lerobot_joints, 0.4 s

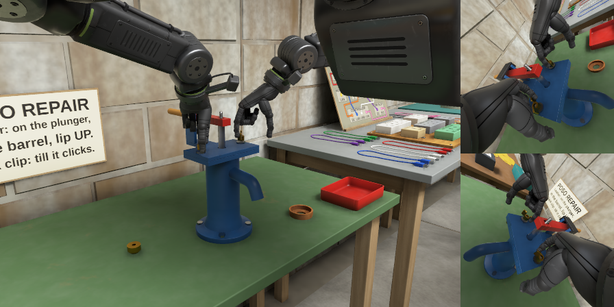R joints 76 39 -94 117 52 -52 37, 457 -21 236, 0 0 -100, 64 77 0, 42, tips 13 2 104, 13 76 106, 5 37 62, -9 34 55, -18 33 50. L joints 91 53 -113 127 43 -48 60, 445 117 235, 0 0 -100, -83 56 0, 41, tips 13 -2 105, 12 -76 105, 6 -36 62, -9 -34 55, -18 -33 50. Torso joints 801. Base. Camera -193 462 414, 81 -52 -27, -55 -84 -2
{"right_j1.pos": 75.6, "right_j2.pos": 39.2, "right_j3.pos": -94.1, "right_j4.pos": 116.6, "right_j5.pos": 52.4, "right_j6.pos": -51.7, "right_j7.pos": 37.2, "right_grip.pos": 52, "right_thumb_x.pos": 12.9, "right_thumb_y.pos": 2.2, "right_thumb_z.pos": 104.5, "right_index_x.pos": 13.1, "right_index_y.pos": 76.4, "right_index_z.pos": 105.8, "right_middle_x.pos": 5.3, "right_middle_y.pos": 36.8, "right_middle_z.pos": 62.5, "right_ring_x.pos": -8.7, "right_ring_y.pos": 34.0, "right_ring_z.pos": 55.5, "right_little_x.pos": -18.3, "right_little_y.pos": 33.2, "right_little_z.pos": 49.8, "left_j1.pos": 90.6, "left_j2.pos": 53.3, "left_j3.pos": -113.5, "left_j4.pos": 127.2, "left_j5.pos": 42.6, "left_j6.pos": -47.6, "left_j7.pos": 59.9, "left_grip.pos": 51, "left_thumb_x.pos": 12.7, "left_thumb_y.pos": -2.4, "left_thumb_z.pos": 104.7, "left_index_x.pos": 12.4, "left_index_y.pos": -76.1, "left_index_z.pos": 105.4, "left_middle_x.pos": 5.7, "left_middle_y.pos": -36.4, "left_middle_z.pos": 61.7, "left_ring_x.pos": -8.7, "left_ring_y.pos": -33.6, "left_ring_z.pos": 55.4, "left_little_x.pos": -18.2, "left_little_y.pos": -32.9, "left_little_z.pos": 50.0, "t1.pos": 800.6, "forward.pos": 0.0, "left.pos": 0.0, "turn_left.pos": 0.0}

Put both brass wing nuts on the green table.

{"right_j1.pos": 75.2, "right_j2.pos": 35.5, "right_j3.pos": -93.4, "right_j4.pos": 111.2, "right_j5.pos": 52.4, "right_j6.pos": -52.0, "right_j7.pos": 38.1, "right_grip.pos": 39, "right_thumb_x.pos": 12.9, "right_thumb_y.pos": 7.2, "right_thumb_z.pos": 104.5, "right_index_x.pos": 13.1, "right_index_y.pos": 67.4, "right_index_z.pos": 105.8, "right_middle_x.pos": 5.3, "right_middle_y.pos": 36.7, "right_middle_z.pos": 61.8, "right_ring_x.pos": -8.8, "right_ring_y.pos": 34.1, "right_ring_z.pos": 55.5, "right_little_x.pos": -18.2, "right_little_y.pos": 33.2, "right_little_z.pos": 49.8, "left_j1.pos": 91.3, "left_j2.pos": 56.1, "left_j3.pos": -114.2, "left_j4.pos": 125.7, "left_j5.pos": 44.7, "left_j6.pos": -44.8, "left_j7.pos": 55.7, "left_grip.pos": 51, "left_thumb_x.pos": 12.4, "left_thumb_y.pos": -2.2, "left_thumb_z.pos": 104.6, "left_index_x.pos": 12.4, "left_index_y.pos": -75.8, "left_index_z.pos": 105.1, "left_middle_x.pos": 5.7, "left_middle_y.pos": -36.4, "left_middle_z.pos": 61.8, "left_ring_x.pos": -8.8, "left_ring_y.pos": -34.4, "left_ring_z.pos": 54.6, "left_little_x.pos": -17.9, "left_little_y.pos": -32.9, "left_little_z.pos": 50.1, "t1.pos": 800.9, "forward.pos": 0.1, "left.pos": -0.2, "turn_left.pos": 0.0}
